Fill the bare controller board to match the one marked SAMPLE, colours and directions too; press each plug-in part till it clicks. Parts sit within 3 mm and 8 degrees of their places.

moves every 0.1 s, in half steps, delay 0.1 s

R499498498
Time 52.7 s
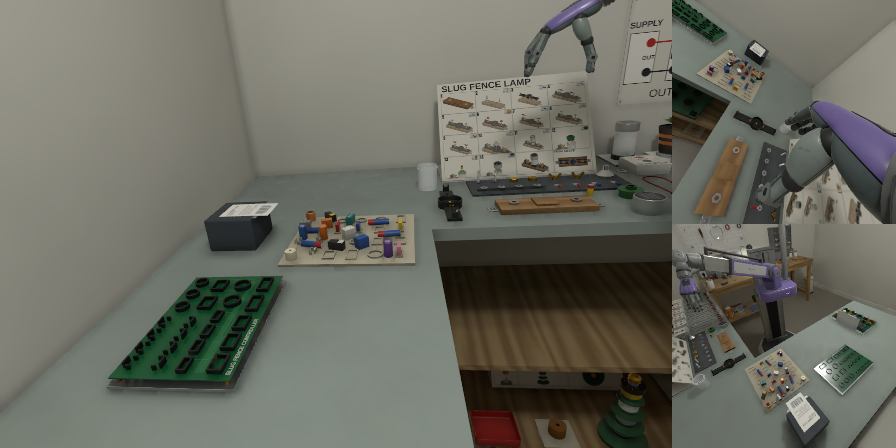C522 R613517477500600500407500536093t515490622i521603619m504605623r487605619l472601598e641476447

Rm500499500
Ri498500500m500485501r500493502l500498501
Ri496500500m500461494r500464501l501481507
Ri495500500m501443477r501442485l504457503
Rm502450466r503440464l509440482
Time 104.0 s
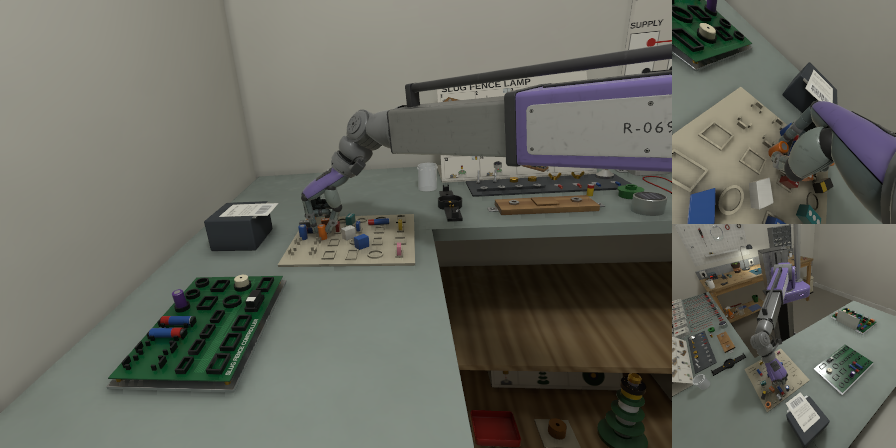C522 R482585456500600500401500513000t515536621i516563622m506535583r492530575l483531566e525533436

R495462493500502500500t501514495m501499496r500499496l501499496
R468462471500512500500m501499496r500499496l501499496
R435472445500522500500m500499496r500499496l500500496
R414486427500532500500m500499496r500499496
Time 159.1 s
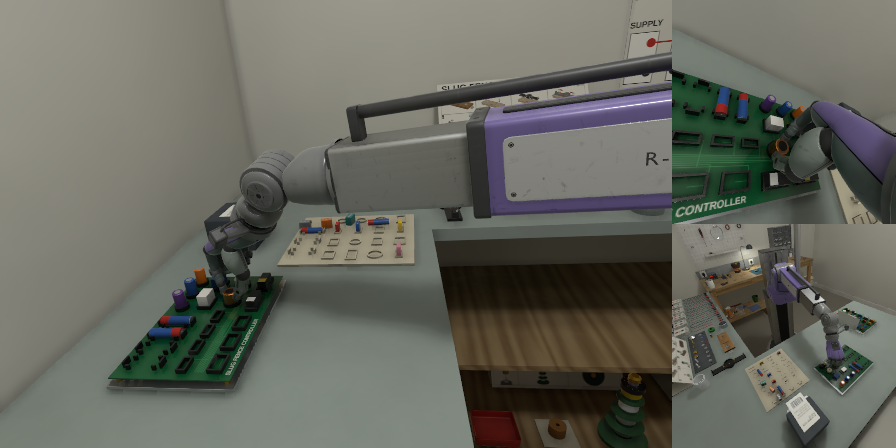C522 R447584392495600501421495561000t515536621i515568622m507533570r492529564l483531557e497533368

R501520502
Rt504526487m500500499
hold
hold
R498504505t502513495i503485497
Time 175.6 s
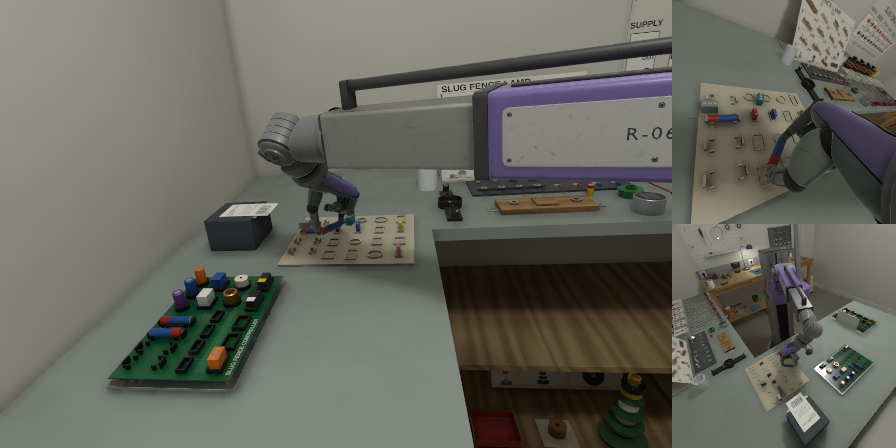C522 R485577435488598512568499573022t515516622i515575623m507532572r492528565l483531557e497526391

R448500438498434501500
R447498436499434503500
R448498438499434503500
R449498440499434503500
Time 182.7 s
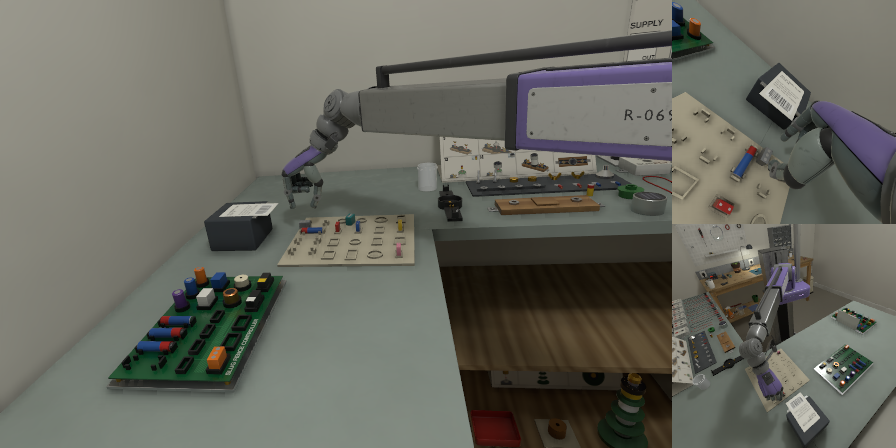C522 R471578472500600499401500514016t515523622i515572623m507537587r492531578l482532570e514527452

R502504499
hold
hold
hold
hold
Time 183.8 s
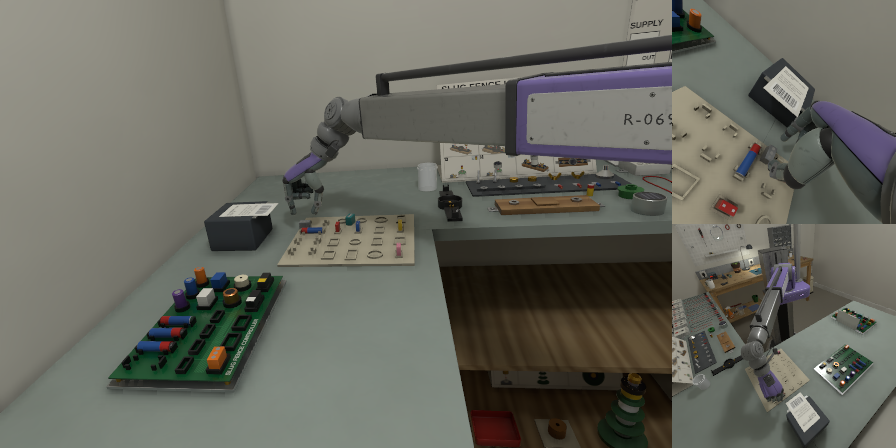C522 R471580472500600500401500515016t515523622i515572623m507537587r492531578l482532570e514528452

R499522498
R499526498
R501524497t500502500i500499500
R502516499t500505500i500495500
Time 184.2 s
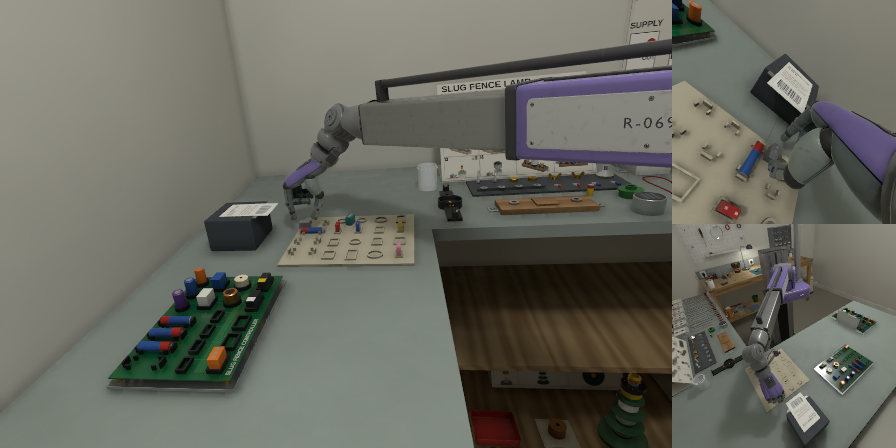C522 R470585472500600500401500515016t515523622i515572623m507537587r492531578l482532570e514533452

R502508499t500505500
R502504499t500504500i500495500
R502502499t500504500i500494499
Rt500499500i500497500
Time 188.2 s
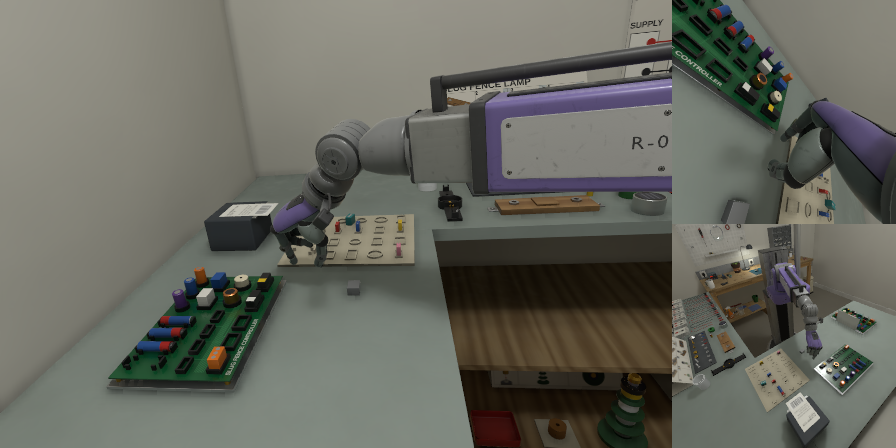C522 R478578404515595527412500547015t515524622i515571623m506537587r492532578l482532570e520527369

R523500494517568488500
R522500496514568486500
R525502498512568485500
R526502497509566484500
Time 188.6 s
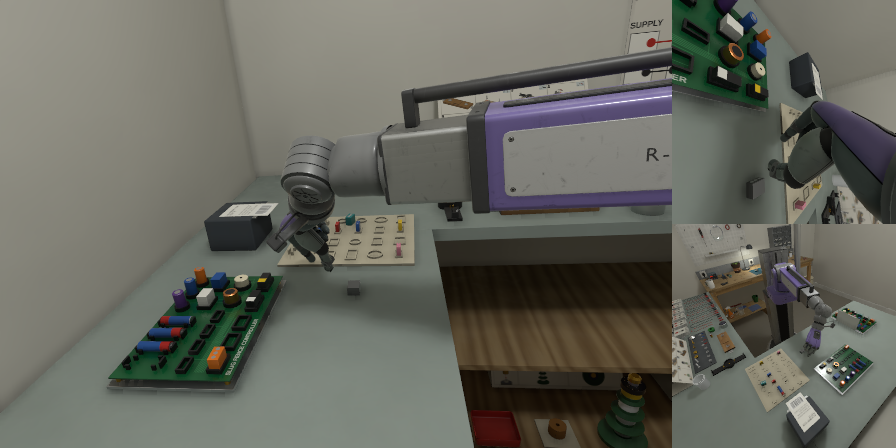C522 R484579403536590523445500584015t515524622i515571623m506537587r492532578l482532570e508529361

R526504497508566482500
R529504498507566483500
R531504497505562483500
R530506496500554483500
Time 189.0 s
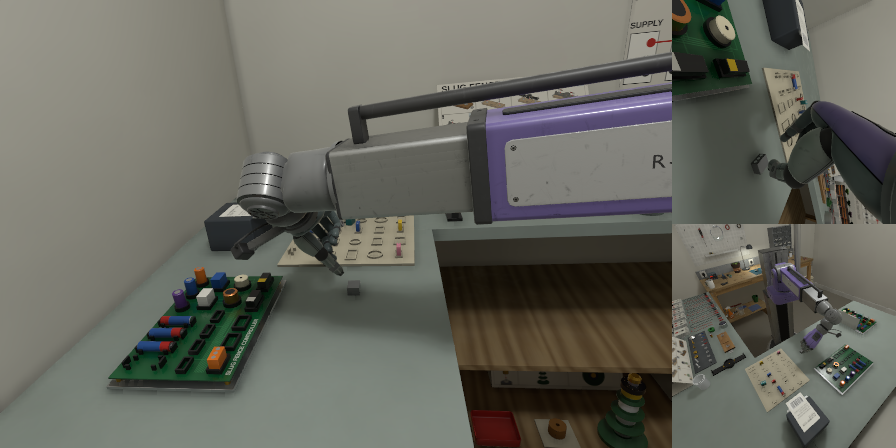C522 R491580402552585506490499599015t515524622i515571623m506537587r492532578l482532570e495533363

R525506498500542487500
R516506498499528492500
R511504500498516494500
hold
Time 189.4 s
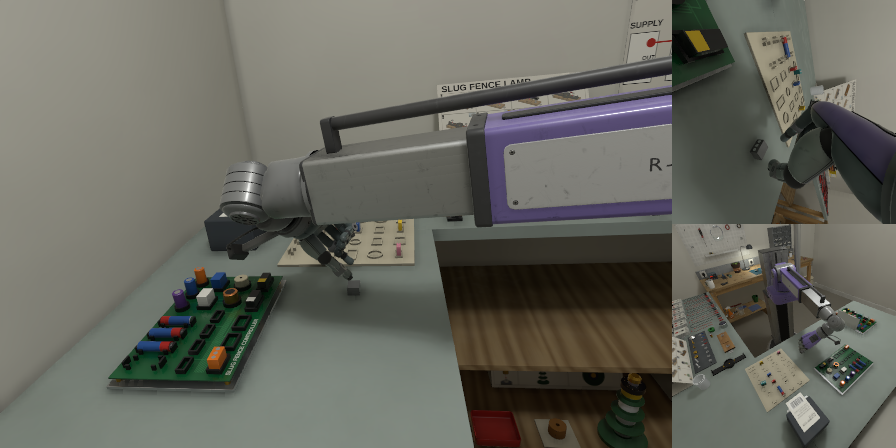C522 R495581401558581493512499599015t515524622i515571623m506537587r492532578l482532570e489535367

hold
hold
R502498499
hold
R503500501
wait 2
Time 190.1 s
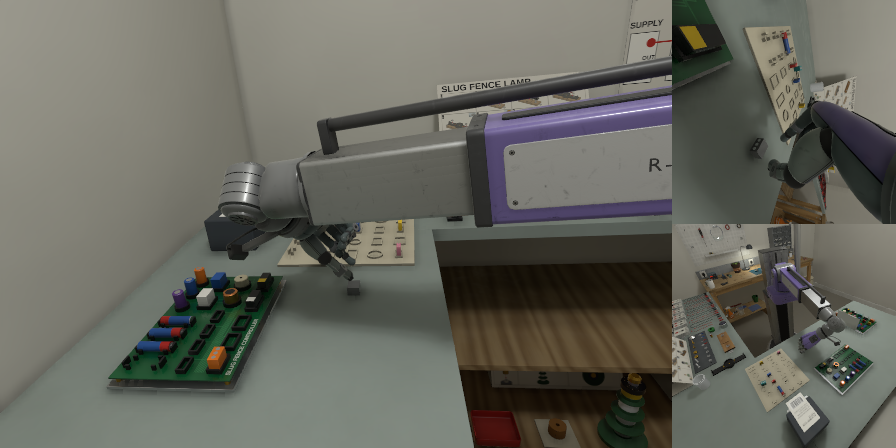C522 R495581401558581493513500599015t515524622i515571623m506537587r492532578l482532570e489535368

R502514499
R500528500500498500500
R501532502
R501526502
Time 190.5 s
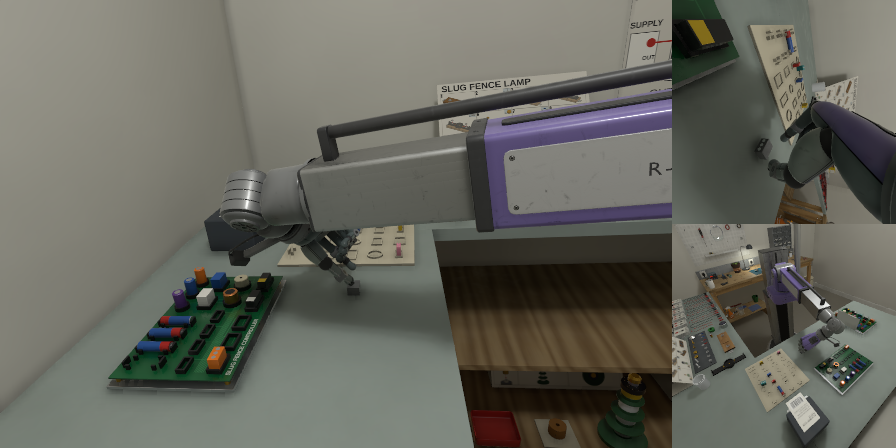C522 R495585401558581493512500599015t515524622i515571623m506537587r492532578l482532570e489540368

R503518501
R502512499
R502508499
R502504499
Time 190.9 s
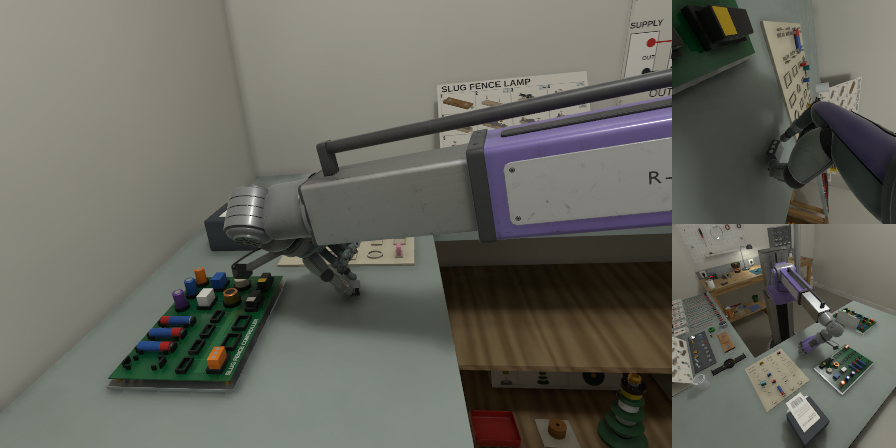C522 R495589401558581493512500599015t515524622i515571623m506537587r492532578l482532570e489542368

hold
Rt500502500i500494499
Rt500505500i501491499
Rt500505500i501494499
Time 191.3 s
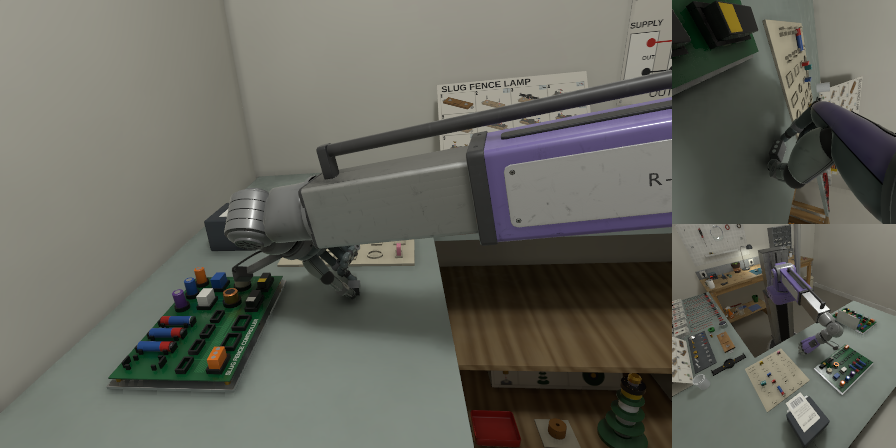C522 R495590401558581493512500599012t515525622i515568623m506537587r492532578l482532570e489543368

Rt500505500i500499500
Rt500504499
Rt501510497i501492499m500498497r500499496l501500497
Rt501515495i502483496m500498496l502499496
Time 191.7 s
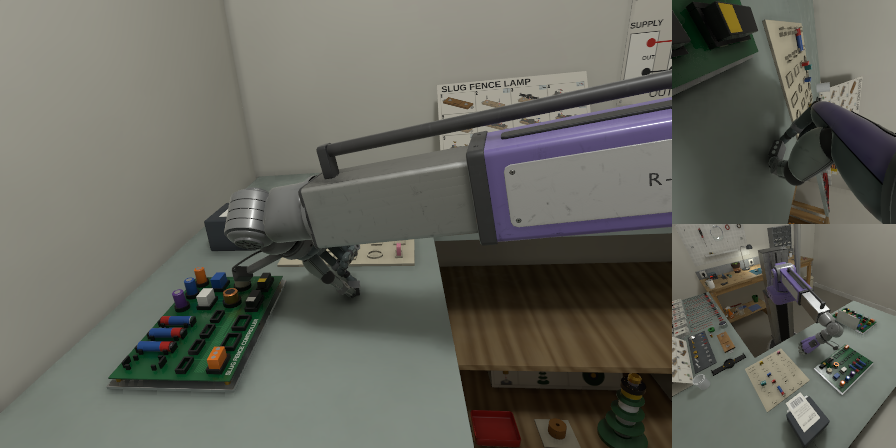C522 R495590401558581493512500599008t515528622i515567623m506536586r492532578l482532570e489543368

Rt501515495i502482496m500498496r500499496
Rt501517494i503480495m500498496r500499496l502499496
R503490501m500498496r500499496l501499496
R497480503t502518494m500499496r500499496l501499496
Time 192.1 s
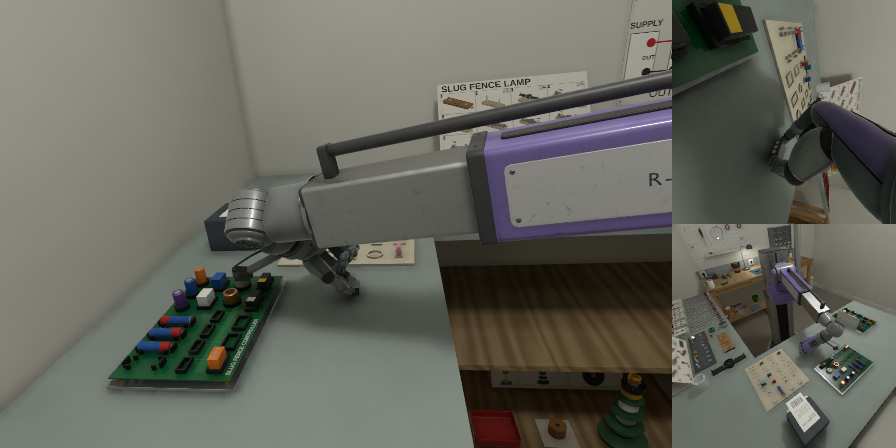C522 R495590401558581493512500599005t515529622i515564623m507534581r492530573l483531565e489542368

R478478510500502506500i503482495m500499496r500499496l501500496
R455482518501506515500m500499496r500499496l501500497
R439488524504510528500m500499496r500499496l501500497
R433490526507514542500m500499496r500499496l500500498
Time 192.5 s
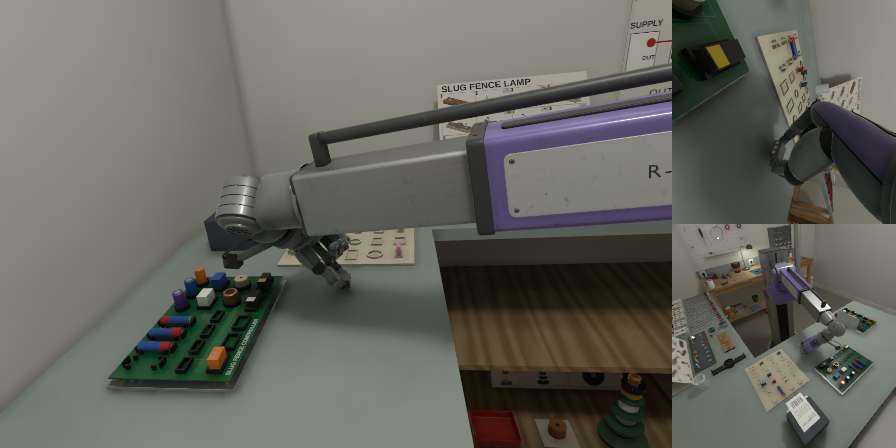C522 R488586404552585492515500599004t515529622i516564623m507532576r492529569l484530560e484537371

R444492520509518548500
R459492515512520551500m500500497r500500496l500501499
R472494510514518550500
R483496506516518552500
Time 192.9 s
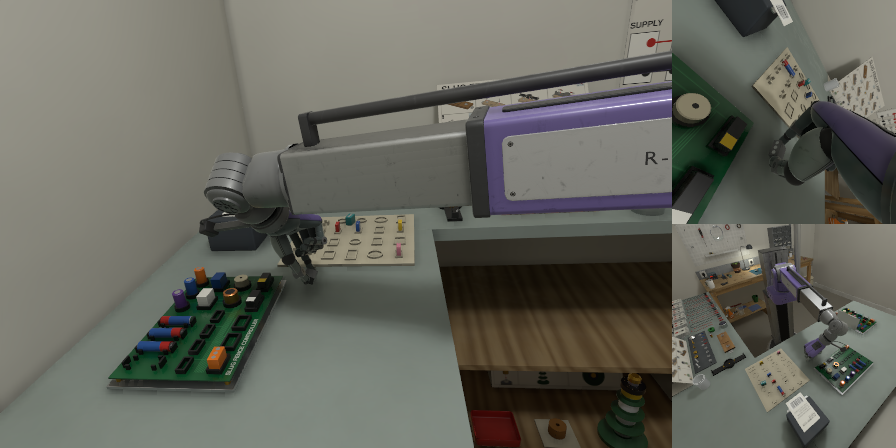C522 R475585408518598495528500596004t515529622i516564622m507532572r492528565l483531557e486532373

R492498501518518551500m500500498
R499498496519520548500
R506500492521520548500
R512500487521518548500
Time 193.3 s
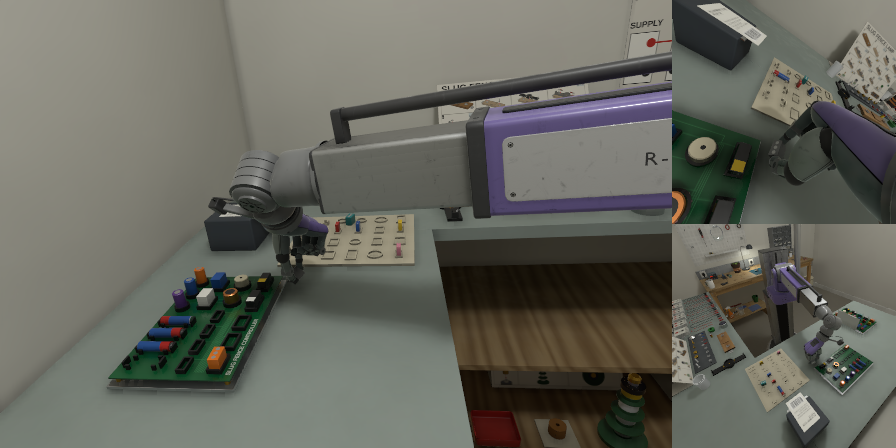C522 R471585408482598508541500591004t515529622i516564622m507532571r492528565l483531557e497534367

R519500482523518547500
R526502478524518544500
R540504475526518542500
R550504474526516537500
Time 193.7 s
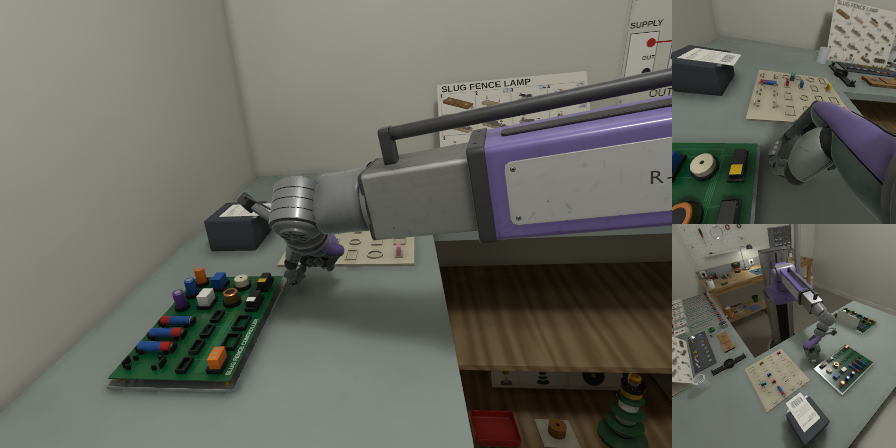C522 R475585405454584529553500585004t515529622i516564622m507532570r492528565l483531557e511541356

R554504474522514531500
R552506479514510522500
R538508487508506512500
R523508494
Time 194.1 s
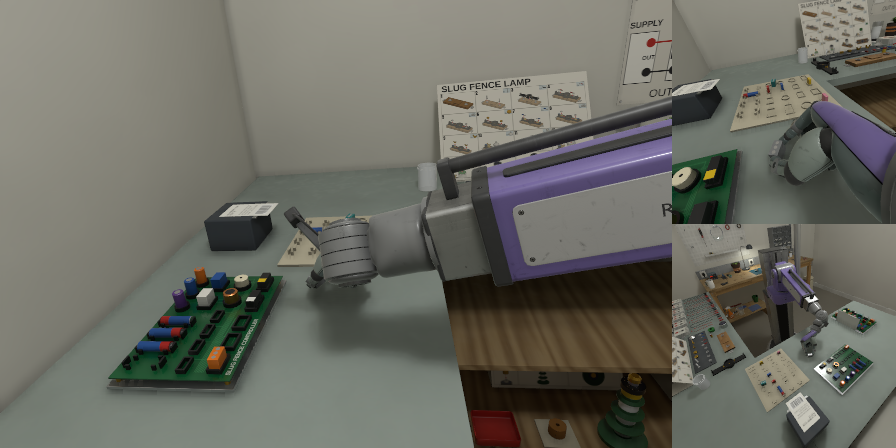C522 R485586400441567545560500580004t515529622i516564622m507532570r492528565l483531557e524548347

R510512499
R504514501
R501512502
R501508502
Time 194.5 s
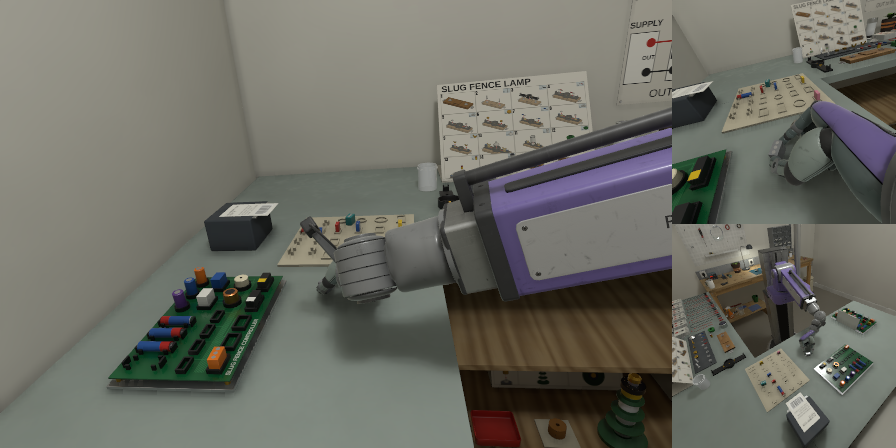C522 R487588400441567546561500579004t515529622i516564622m507532570r492528565l483531557e524550347

R502508499
R502506499
hold
hold
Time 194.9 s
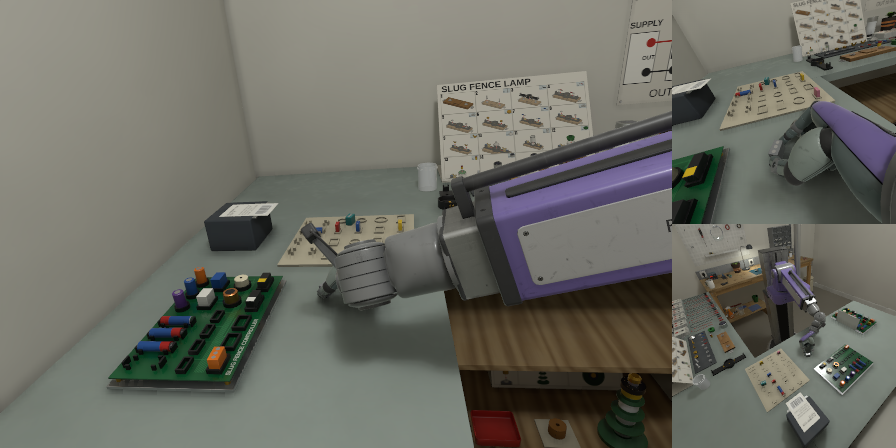C522 R487590400441567546561500579004t516529622i516564623m507532570r492528565l483531557e524551347

hold
R500498500t501514496i502487497
Rt500505499i500495499r500500499
Rt500499500i500501500r500499500
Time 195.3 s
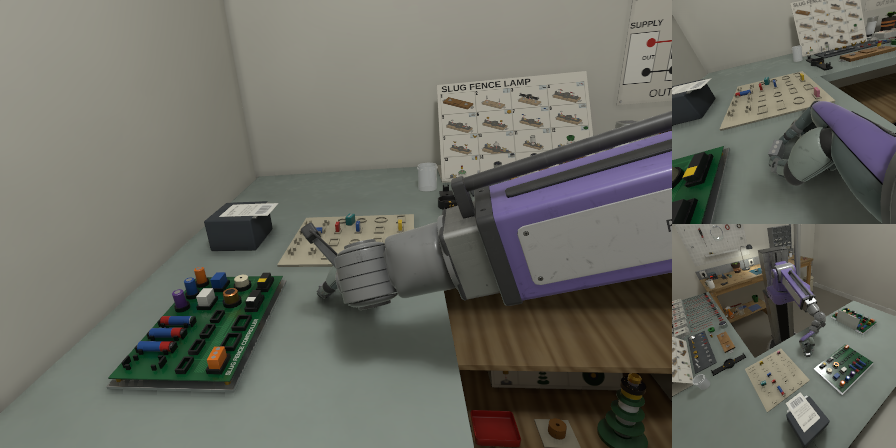C522 R487590400441567546561500579005t516529622i516565623m507532570r492528565l483531557e524551347

R501498502r499500500
Rt500499500r500500499
Rt500499500i500501500r500501500
Rt500497500i500503500
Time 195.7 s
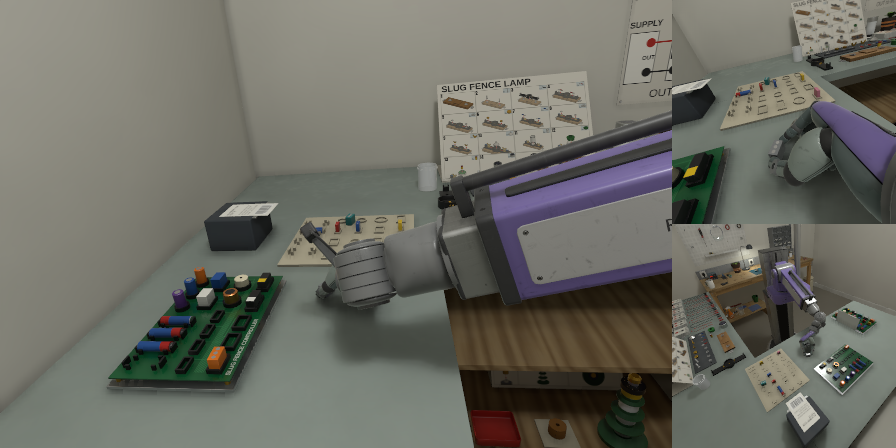C522 R487590400441567545561500579008t516527622i516567623m507532570r492528565l483531557e524551347

Rt500493499i500507500m500500503r500500503l500500503
Rt499495500m500501507r499501505l500500504
Ri499504500m500500509r499501506l499500509
Rm500503510l500500505
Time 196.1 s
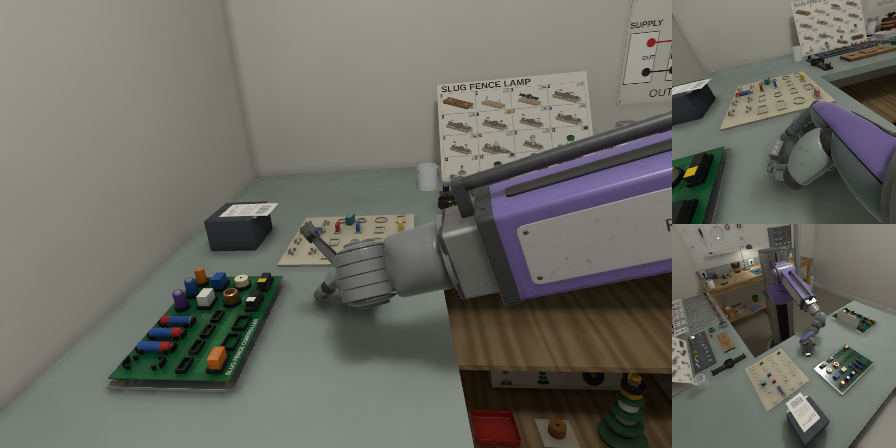C522 R487590400441567546561500579017t516521622i516573623m507532577r492529570l483531562e524551347

R500492500r500501503l500500506
R500482500m500502504r500501503l501500505
R503472501m499501503r500501503
R503466501m499501503r500501503
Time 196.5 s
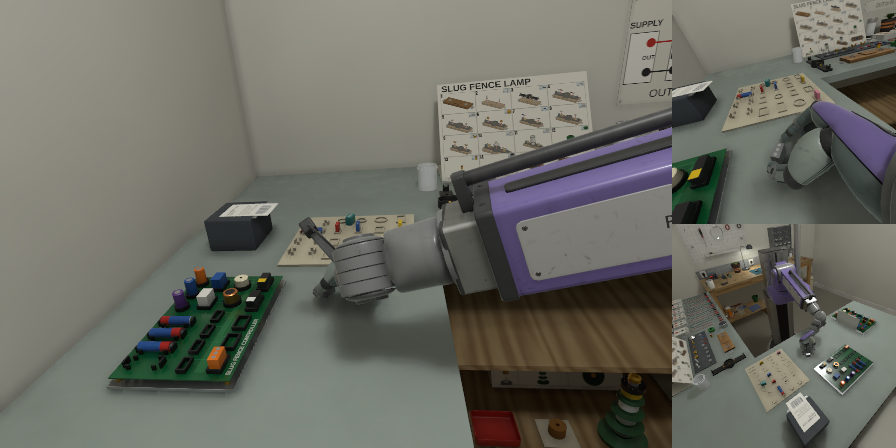C522 R487586400441567545561500579018t515521622i515574623m507535584r492531576l483531568e524548347

R500466500r500501502l500501502
R500472500m500501502
R503484501
R503494501l500501501
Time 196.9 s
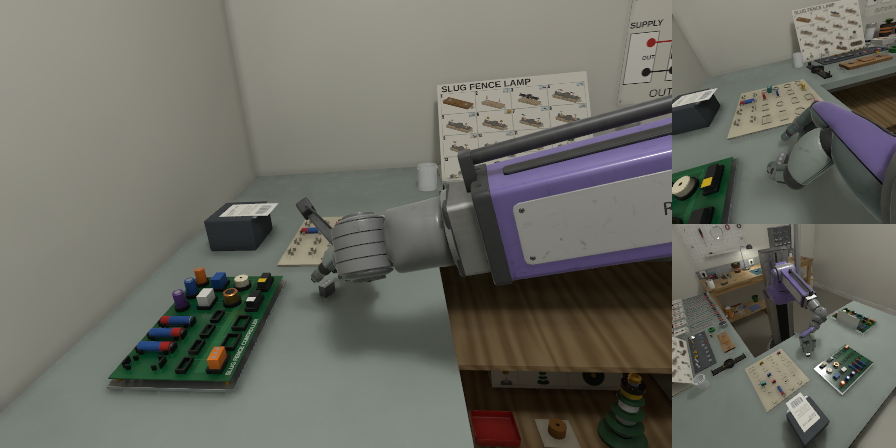C522 R487581400441567545561500579019t515521622i515574623m506536586r492532578l482531569e525543347

hold
Rl500501501
hold
hold
R501500502
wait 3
R491496505497494499500
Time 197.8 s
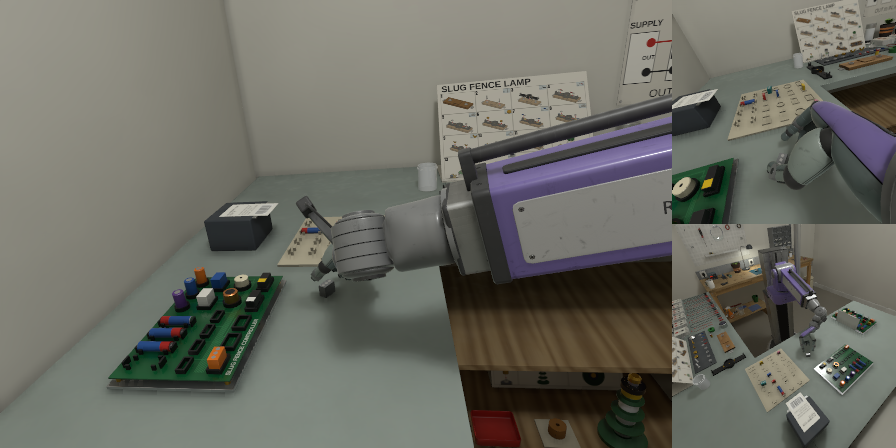C522 R487581400441567546561500579019t515521622i515574623m506536587r492532578l482532570e525544347

R482492509495486493500
R476490515493472486500
R474490518489458481500t500502500
R479492518487448477500t500506500i500497500
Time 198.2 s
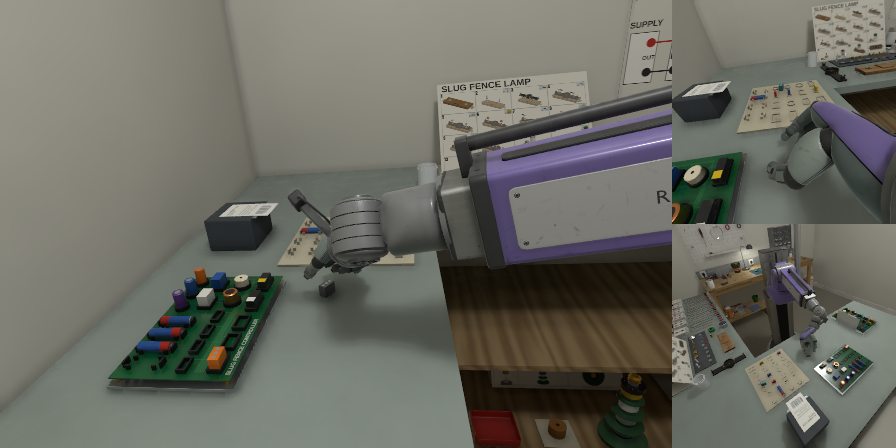C522 R482580402441575530544499590018t515521622i515574623m506536587r492532578l482532570e525539353

R483492519490442472500
R487492517494438470500t500505500i500497500
R490494514497438469500t500503500i500497500
R495496510501440468500i500497500
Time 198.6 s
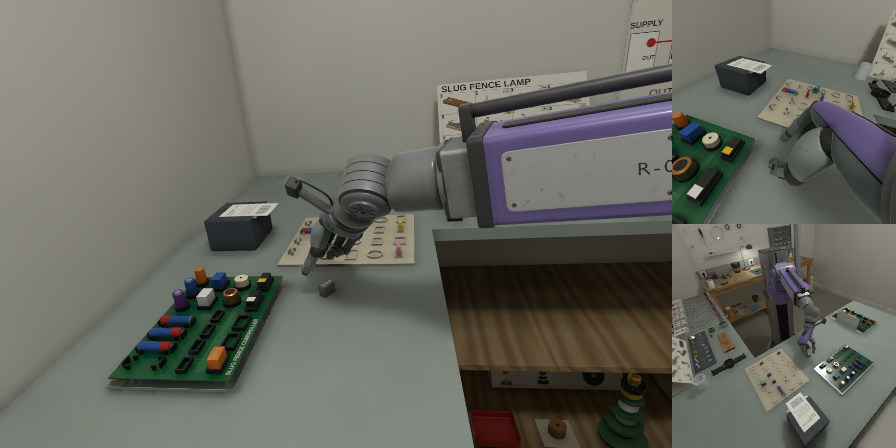C522 R479579404453588502502499600010t515527622i515570623m506536587r492532578l482532570e527533365

R496494508504440469500i500497500
R499496504506440470500t500502499i500501500
R504498501511440471500t500508498i501494499m500500498r500499498l501500499
R507498495513440472500t499500500i500499500m500501500r500499500l500500501
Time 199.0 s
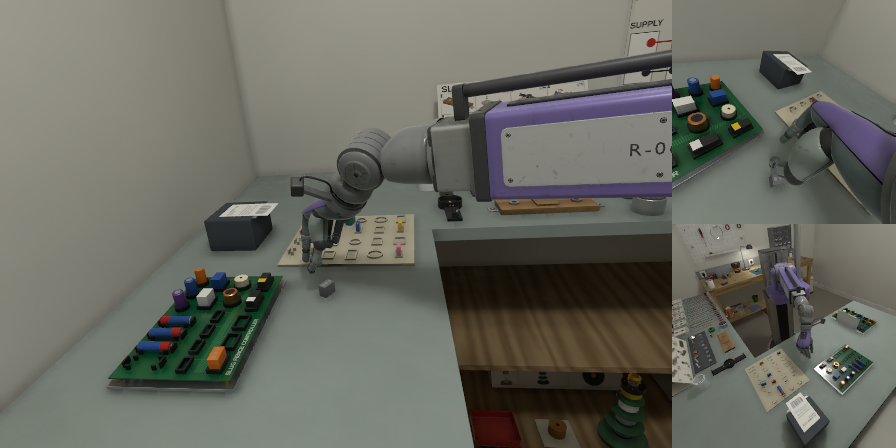C522 R479579405477597490458499591006t515531621i516567623m506536586r492532578l482532570e527529373

R512498492516442473500t500503499i500496500m500500499r500499499l501500500
R515500488517448477500t501509497i501491498m500498497r500499496l501500497
R518500485515456484500t500497501i500501500m500500501r499500500l500501501
R521502486511470490500
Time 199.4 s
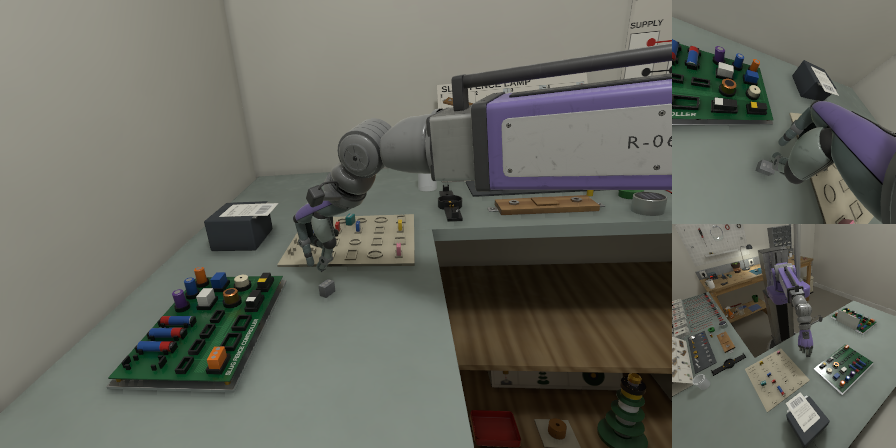C522 R483579403497600497427499568000t516536620i516560622m506535584r492531576l482532568e529527375

R519502489506482494500r500501502l500501502
R511502494503492497500l500500501
Rt500499500
hold
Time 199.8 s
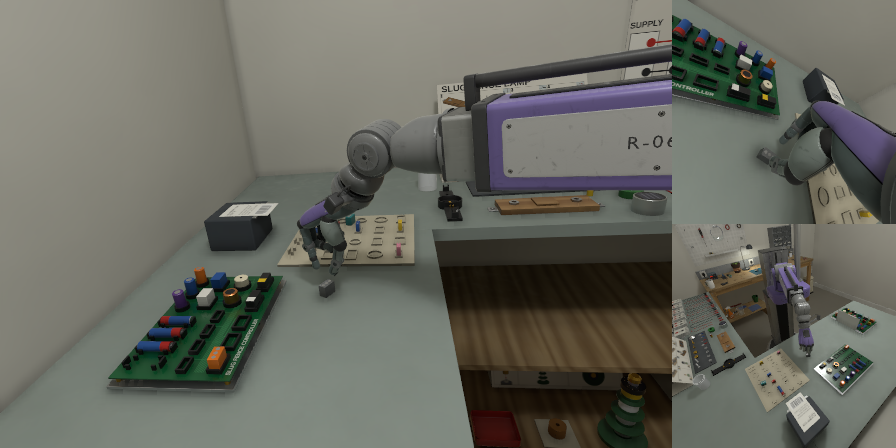C522 R485580401500600501421500562007t515529622i516566623m506536587r492532578l481532570e531528373

hold
R502512499498500501500
R502528499
R502532499
R502528499t500502500i499502500
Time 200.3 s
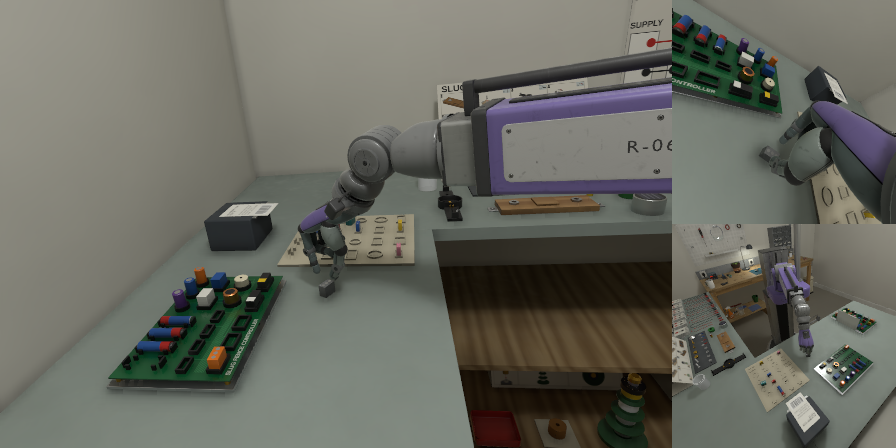C522 R485584401500600500421500562007t515529622i516566623m506536587r492532578l481532570e531532374

R502520499t500505500i500499500
R503512501t500505500
R501506502t500505500
Rt500504500i500498500
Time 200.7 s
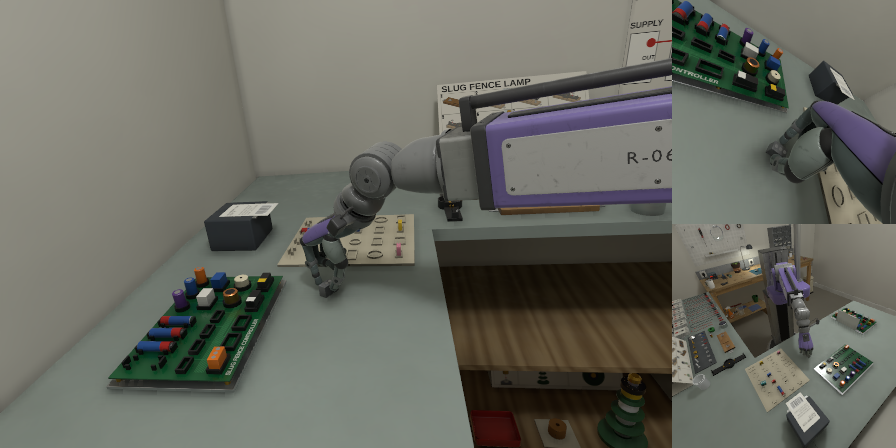C522 R485588401500600500421500562003t515533622i515566623m506536587r492532578l481532570e531534374

R502500499t500504500i500498500
Rt500504500i500498500
Rt500504500i500499500
Rt500503498i500496499l501500500
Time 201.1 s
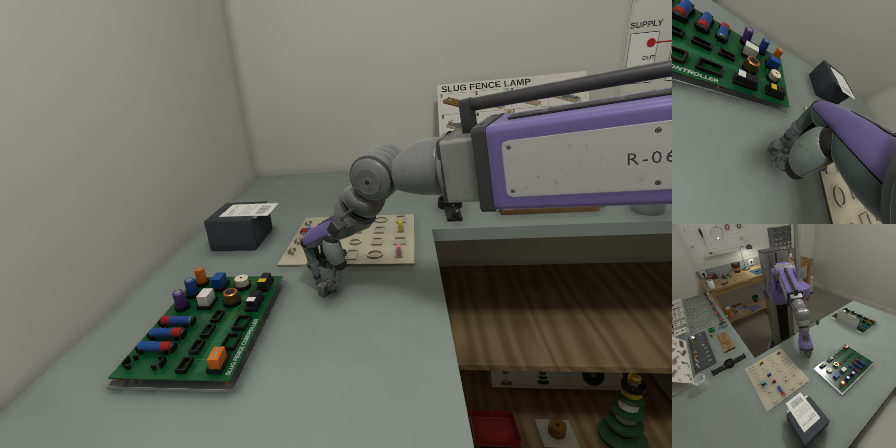C522 R485588401500600500421500562000t515537623i515565623m506536587r492532578l481532570e531534374

Rt501509496i502489498m500499497r500499496l501500498
R500496500t502514494i503483496m500498496l502499496
R496486495500498500500t502515494i503483496m500498496r500499496
R489478487500496500500t502516493i502483495m500498496r500499496l502499496
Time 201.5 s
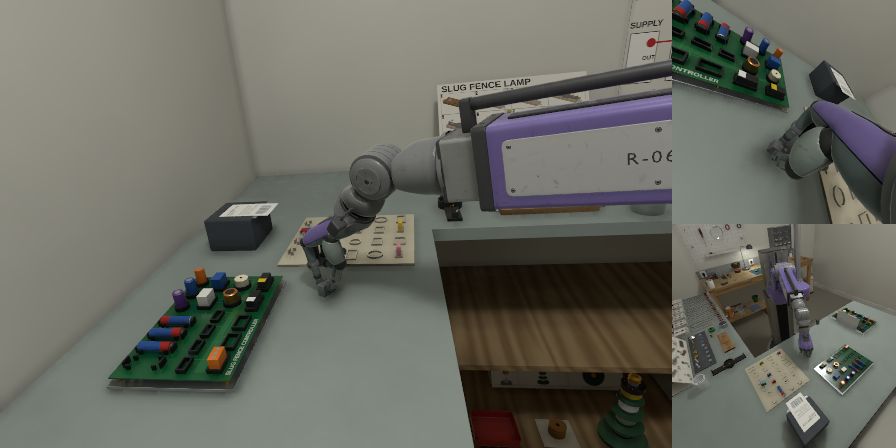C522 R485587401500600500421500561000t515537622i517562622m506535583r492531575l483531567e530534373

R469478467500488500500t502517493m500498496r500499496l501499496
R449480446500478500500m500499496r500499496l501499496
R432484429500468500500m501499496r500499496l501499496
R424484419498462501500m501499496r500499496l501500496
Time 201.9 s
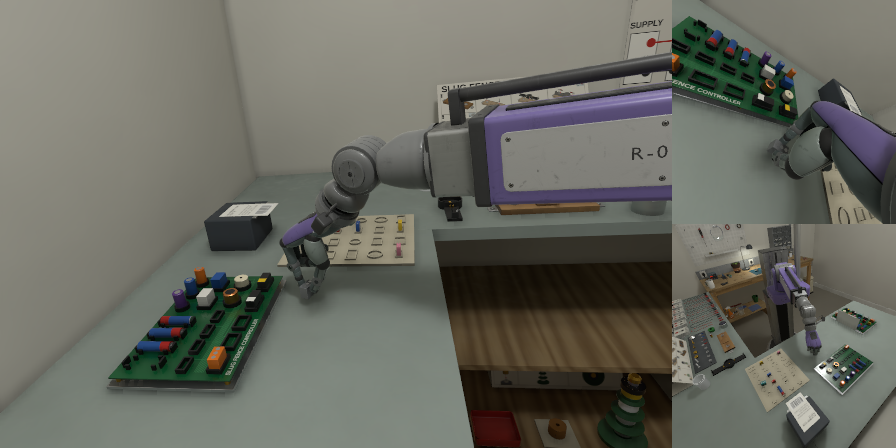C522 R475583390500600500412500548000t515538622i516562622m506533579r492530571l483530562e523530368

R422484418498458501500m500499496r500499496
R424486419498458501500m500499496r500499496
R434488428499466503500m500499496r500500496l500501498
R444490439499474503500
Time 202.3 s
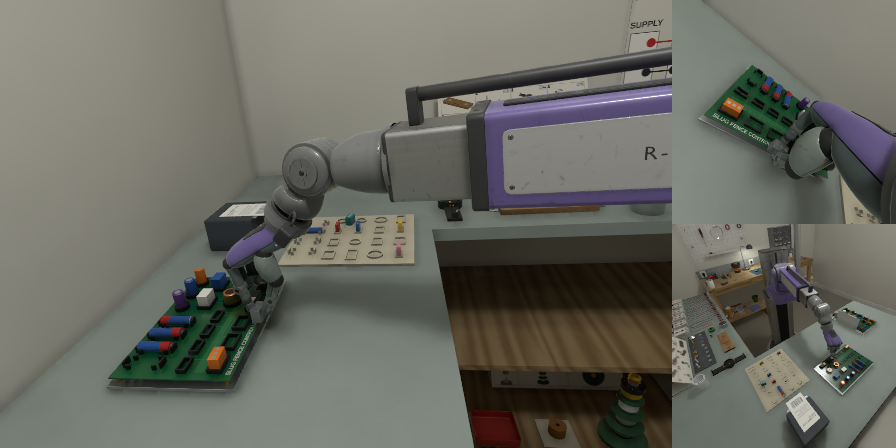C522 R458581373501600501402501522000t515538622i516562622m507532574r492529567l484530558e509528361

R462498458499484503500m500500497r500500497
R479502478498492501500m500500497r500500497
R492502490
hold
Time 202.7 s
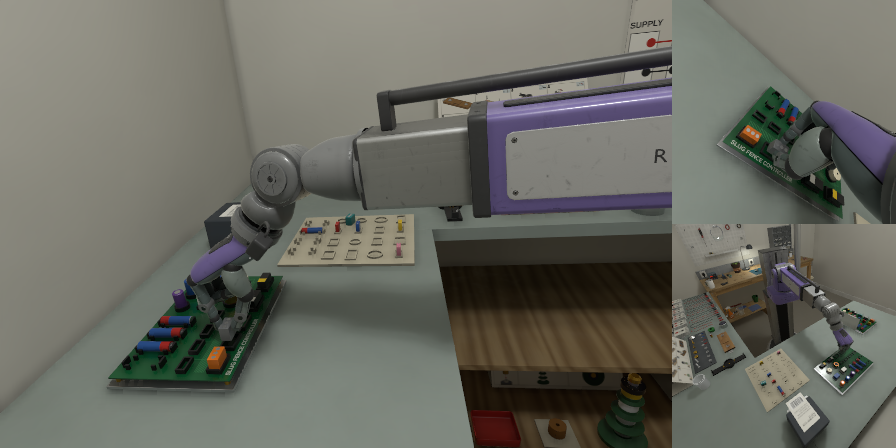C522 R452581366501600500401501514000t515538622i516562622m507532571r492529565l483531557e504528358

hold
hold
hold
R504500501499502504500
R506500500499504504500
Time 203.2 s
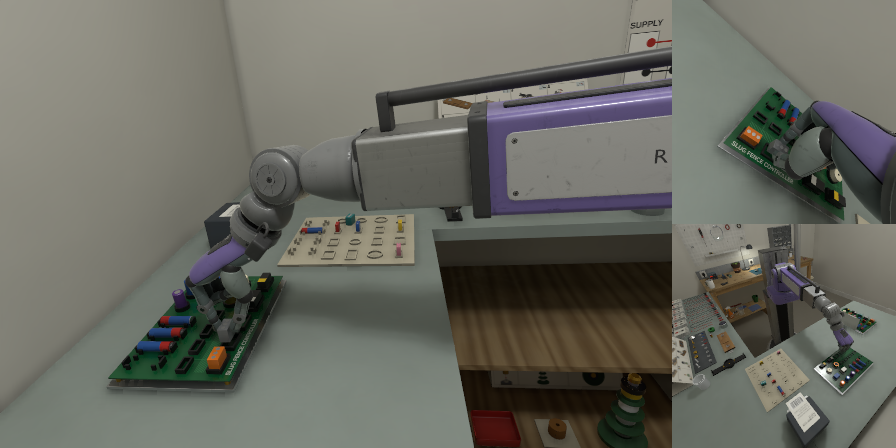C522 R452581366499600500401499514000t515538622i516562622m507532570r492529564l483531557e505529358

R504502501
R502504499
R502508499
R503512501
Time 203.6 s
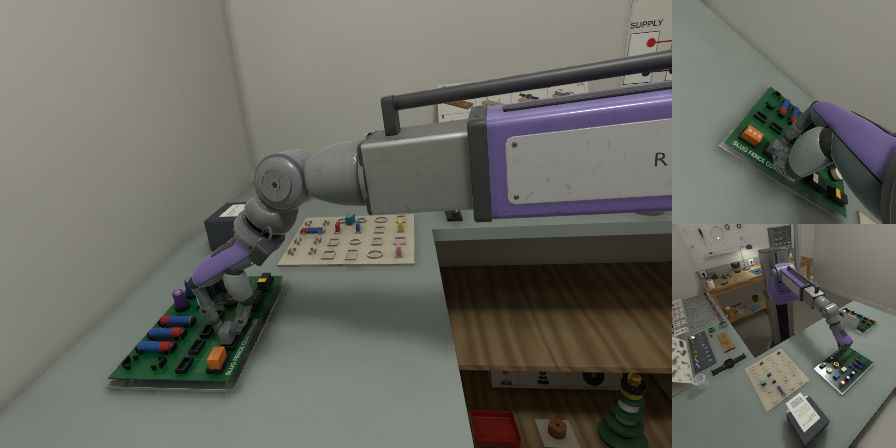C522 R453582366498600500401499515000t515538622i516562622m507532570r492529564l483531557e505530358

R503510501
hold
hold
R500510500t504524489i504476492
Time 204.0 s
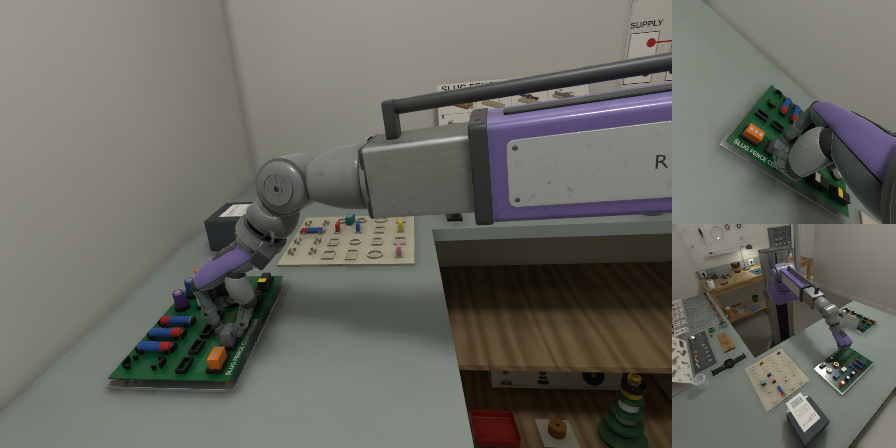C522 R453583366498600500401498515000t515538622i516562622m507532570r492529564l483531557e505531358

R500514500t505528486i505472490
R501518502t505528485i505471489
R501522502500500500500
hold
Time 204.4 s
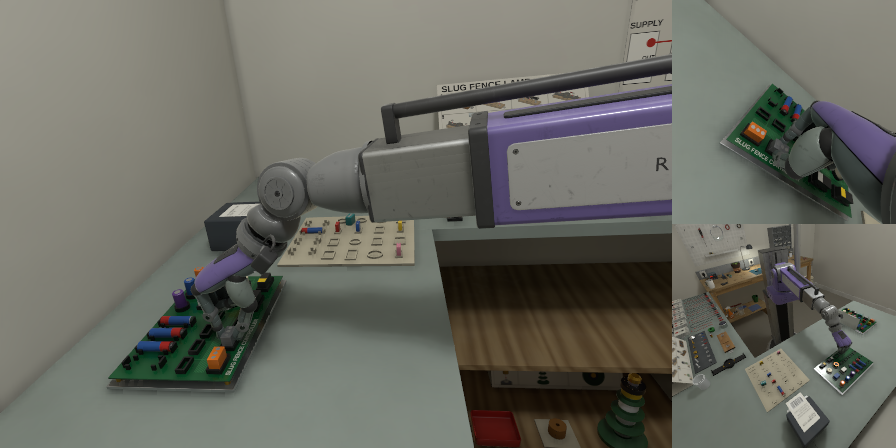C522 R453585366498600500401498515000t515539621i516562622m507532570r492529564l483531557e506532358

R500514500
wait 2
R498504501t502514494i502484496r500500499
R496496501t500499500i500499500r500500501
R496496501i500501500r499500500
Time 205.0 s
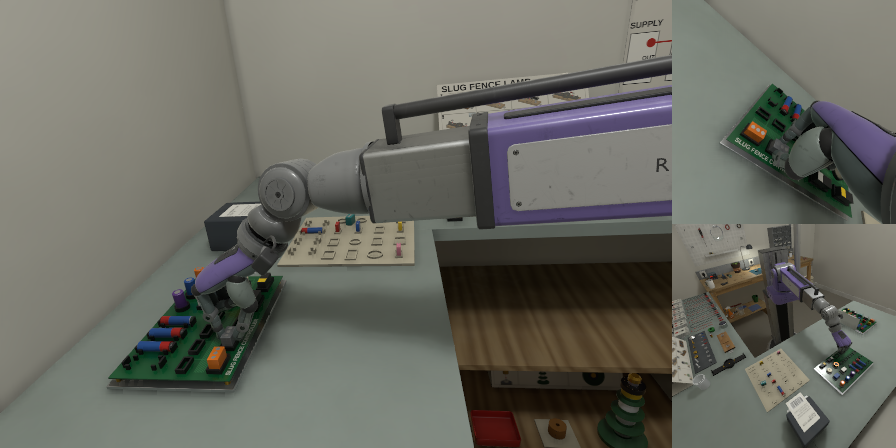C522 R453584366498600500401498516000t515537622i517562622m507532570r492529565l483531557e505532358

R498496501i500502500r500500499
R500496500t500502499i500502500r500500499
R500494500t501501499i500502500
R501480502t500499499i499503500
